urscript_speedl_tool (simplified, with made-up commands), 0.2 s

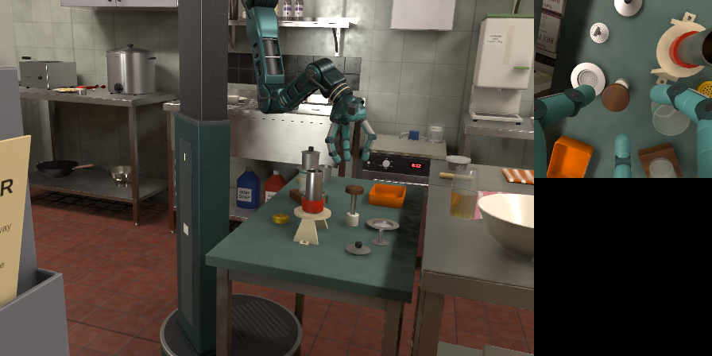R 230 278 1261, 10 98 -19, -85 18 50, 64, tips 0 -40 152, 35 20 152, -35 20 153. Base. Camera 1278, 1 26 96, 100 -3 0

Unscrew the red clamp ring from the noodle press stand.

speedl(in_tool([0.160, 0.057, -0.058, -0.15, 0.02, 0.58]), a=5)
rq_move(142)
set_thumb([0.000, 0.000, 0.000])
set_index([0.000, 0.000, 0.000])
set_middle([0.000, 0.000, 0.000])
set_base([0.000, 0.000, 0.00])
